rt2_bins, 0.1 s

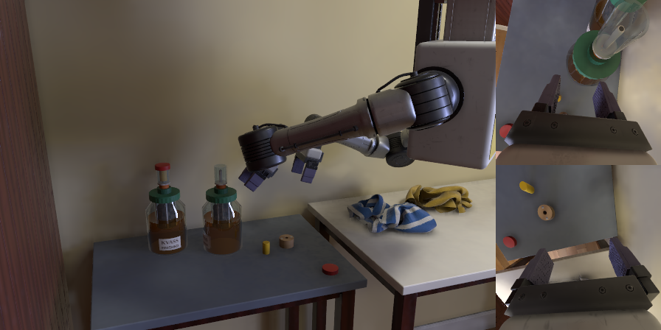R 502 -94 207, 20 22 -96, 74 -68 0, 94. L 573 127 230, 41 52 -75, 79 -62 0, 56. Camera -227 1241 715, 56 -78 -30, -82 -58 -2

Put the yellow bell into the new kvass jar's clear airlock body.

0 128 128 128 128 128 128 0 121 128 116 117 136 128 136
